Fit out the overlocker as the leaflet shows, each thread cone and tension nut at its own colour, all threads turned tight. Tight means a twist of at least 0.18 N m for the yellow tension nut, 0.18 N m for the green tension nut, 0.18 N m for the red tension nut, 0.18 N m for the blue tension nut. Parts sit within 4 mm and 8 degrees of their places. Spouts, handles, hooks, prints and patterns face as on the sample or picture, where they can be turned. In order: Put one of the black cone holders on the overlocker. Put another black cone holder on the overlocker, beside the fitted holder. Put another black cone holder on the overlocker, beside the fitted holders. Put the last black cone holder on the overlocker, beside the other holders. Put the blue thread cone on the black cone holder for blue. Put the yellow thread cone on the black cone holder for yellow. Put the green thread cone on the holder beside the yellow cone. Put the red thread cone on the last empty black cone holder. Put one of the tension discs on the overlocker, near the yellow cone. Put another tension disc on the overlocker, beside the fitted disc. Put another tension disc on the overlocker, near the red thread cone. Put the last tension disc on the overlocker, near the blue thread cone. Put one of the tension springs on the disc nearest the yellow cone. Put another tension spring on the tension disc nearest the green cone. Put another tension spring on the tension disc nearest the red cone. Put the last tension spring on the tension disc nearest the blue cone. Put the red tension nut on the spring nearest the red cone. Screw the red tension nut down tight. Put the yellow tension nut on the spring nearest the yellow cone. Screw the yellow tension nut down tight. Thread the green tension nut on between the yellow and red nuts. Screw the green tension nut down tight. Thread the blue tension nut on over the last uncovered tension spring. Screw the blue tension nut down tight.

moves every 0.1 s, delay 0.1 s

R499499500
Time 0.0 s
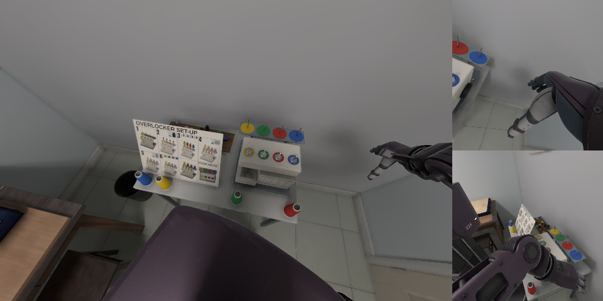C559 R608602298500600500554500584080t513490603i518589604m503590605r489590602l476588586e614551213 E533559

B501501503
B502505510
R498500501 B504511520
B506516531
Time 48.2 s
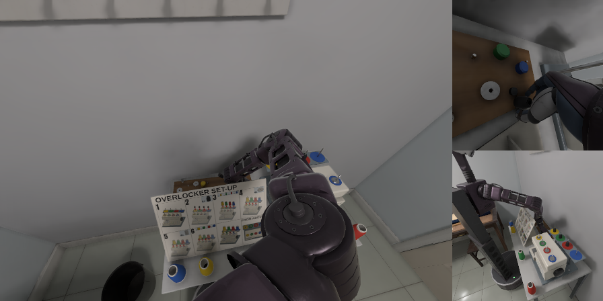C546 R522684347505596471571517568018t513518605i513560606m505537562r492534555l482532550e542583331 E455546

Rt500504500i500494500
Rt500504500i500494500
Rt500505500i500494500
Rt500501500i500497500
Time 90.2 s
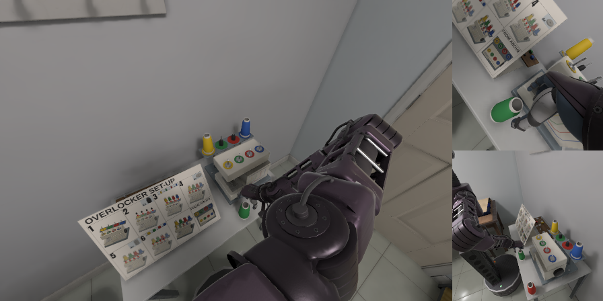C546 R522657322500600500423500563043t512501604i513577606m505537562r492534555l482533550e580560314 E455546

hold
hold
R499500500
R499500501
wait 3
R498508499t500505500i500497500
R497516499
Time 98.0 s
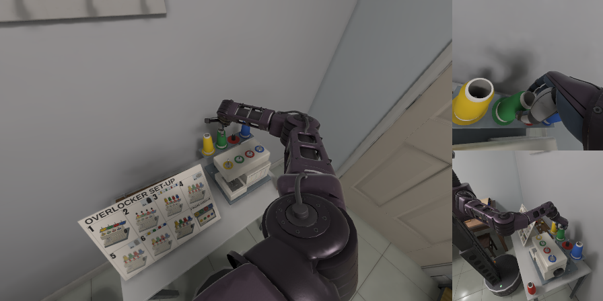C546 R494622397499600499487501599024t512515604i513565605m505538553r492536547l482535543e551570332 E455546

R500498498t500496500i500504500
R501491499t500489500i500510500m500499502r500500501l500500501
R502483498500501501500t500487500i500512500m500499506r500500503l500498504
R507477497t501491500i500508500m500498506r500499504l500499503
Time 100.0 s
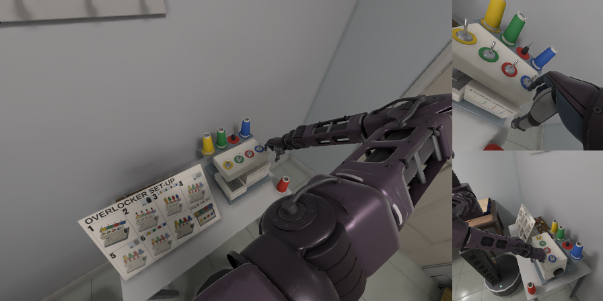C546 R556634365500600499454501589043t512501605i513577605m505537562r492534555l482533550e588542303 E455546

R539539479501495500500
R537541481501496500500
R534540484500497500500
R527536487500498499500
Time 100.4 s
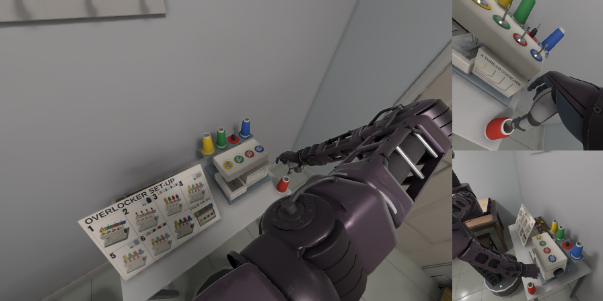C546 R570649358499600500449499586043t512501605i513577605m505537562r492534555l482533550e587548306 E455546

R518529490500498499500
R508517495
hold
hold
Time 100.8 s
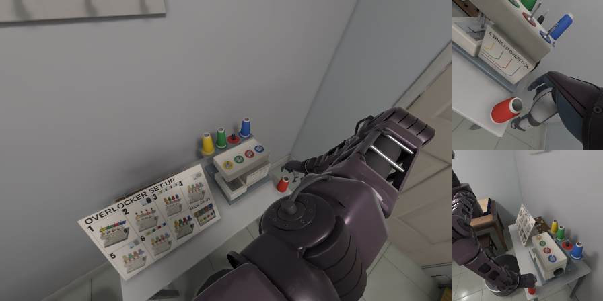C546 R576657355500600500448500585043t512501605i513577605m505537562r492534555l482533550e584553309 E455546

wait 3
R498499500
hold
R498500500
R498500500
hold
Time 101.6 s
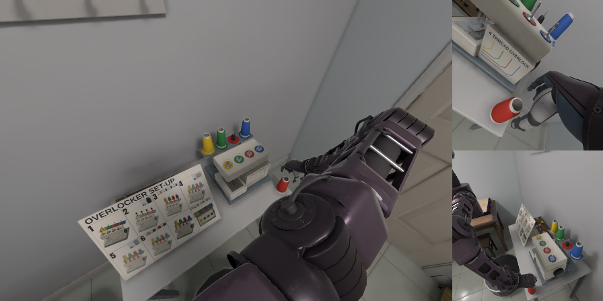C546 R575657355500600500448500585043t512501605i513577605m505537562r492534555l482533550e584553310 E455546

hold
R498507499t501504500i500495500
R498515500
R498521500t500504500i500495500
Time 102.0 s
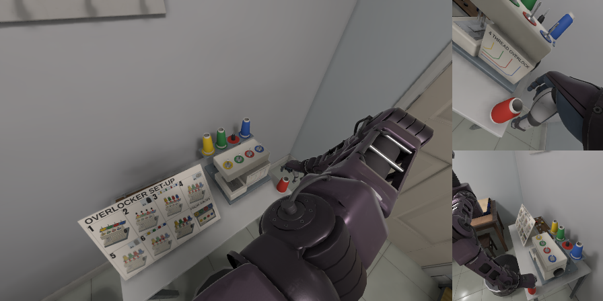C546 R575658355500600500448500585040t513503605i513575605m505537562r492534555l482533550e583555311 E455546

R498521500t500504500i500495500
R498518499i500495500
R499513499t500503500i500495500
R499507499t500503500i500495500
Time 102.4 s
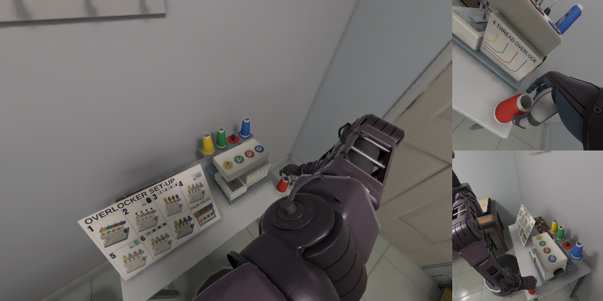C546 R575666355500600500448500585033t513507605i513569605m505537562r492534555l482533550e579561315 E455546

R499503499t500504500i500495500
Rt500504500i500495500
Rt500504500i500495500
Rt500504500i500495500
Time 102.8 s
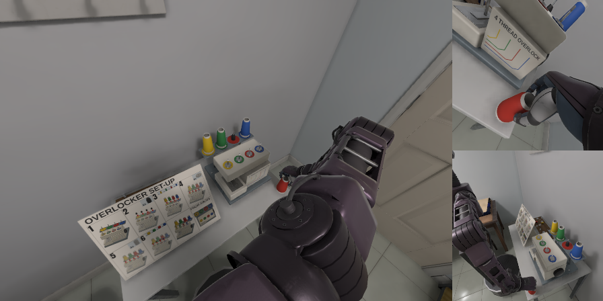C546 R575667355500600500448500585026t513511605i513563605m505537562r492534555l482533550e579562315 E455546

Rt500504500i499500500
Ri500497499
Rt500508499i501492498m500500499r500500498l500500498
Rt501511498i502487497m500500497
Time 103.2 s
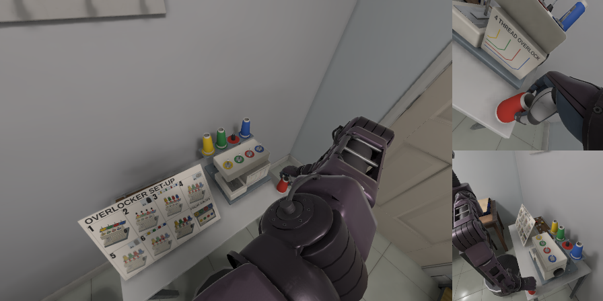C546 R575667355500600500448500585023t513513605i513561605m505537562r492534554l482533549e579562315 E455546

Rr500500497l501500498
Rt500512498i501487498m500500497l501500498
R497493501m500500497r500500498
R495482503t501512498r500500498l500500498
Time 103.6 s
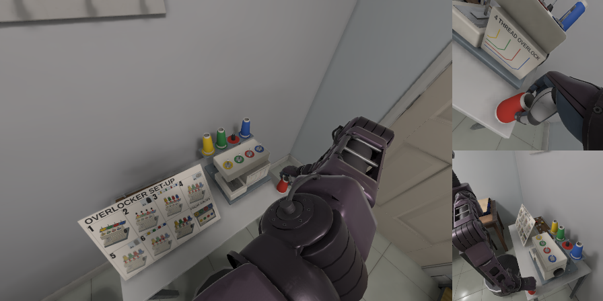C546 R575667355500600500448500585023t512513604i513561605m505537558r492534552l483533547e579561315 E455546

R488469505m500500497r500500498l500500498
R480457507501500501500
R473449506502500502500m500500498r500500498l500501498e516464478
R471444502504499502500m500500498r500500498
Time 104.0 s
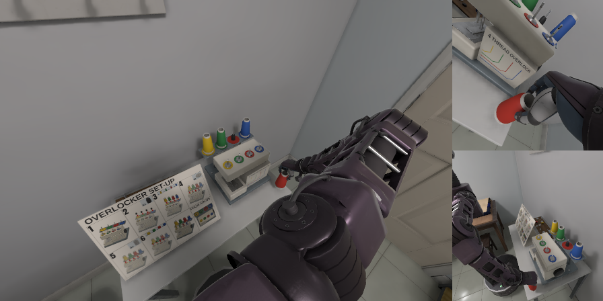C546 R567650358499600502448498585023t513513604i512560605m506537555r492534550l482533545e585551308 E455546

R472443496505499503500
R473443493505500503500
R472444494505502504500m500501499r500501499l500501499
R470445498504505503500
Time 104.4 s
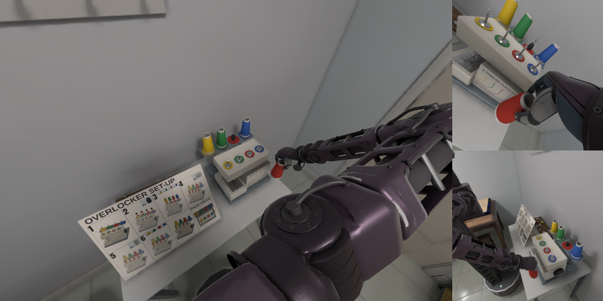C546 R558629357495600508449490585023t513513604i512560605m506537553r492534548l482534544e594543292 E455546

R469448507503508502500
R469451518501511501500
R468456528500513500500r499501499
R466459536499514500500
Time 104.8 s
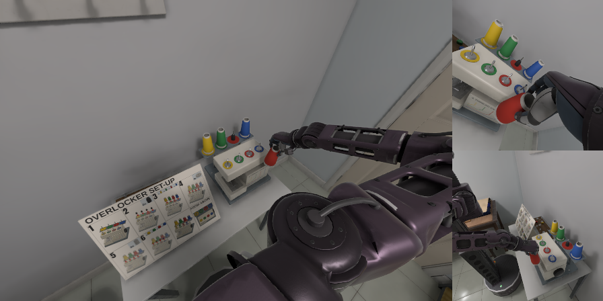C546 R548612363495599511460488591023t513513604i512560605m505538553r492535548l482535543e597549287 E455546

R466463539499513500500
R466467542498511499500
R465473544497507499500
R463478546496502498500
